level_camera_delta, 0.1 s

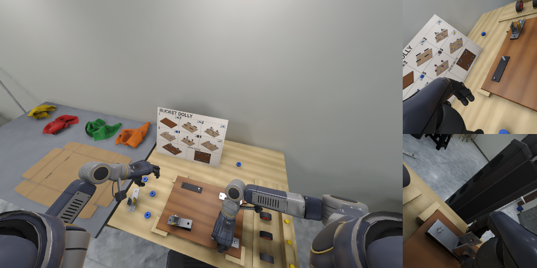R 84 709 45, -17 98 -7, -21 -10 -97, 23, tips 15 28 124, 24 67 124, 6 66 124, -10 43 56, -22 42 51. L -238 606 250, 0 100 0, -77 0 -64, 51, tips 15 -14 124, 24 -80 126, 7 -80 125, -10 -40 66, -21 -39 59. Base. Head 0 49. Camera 758, 0 75 66, 100 0 0

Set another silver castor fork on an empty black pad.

R501503500500500500485t502516495i498491497m500493497r500499500l501499501 L500500500500500500501t500500500i500500500m500500500r500500499l500500500 B500500500 E500500
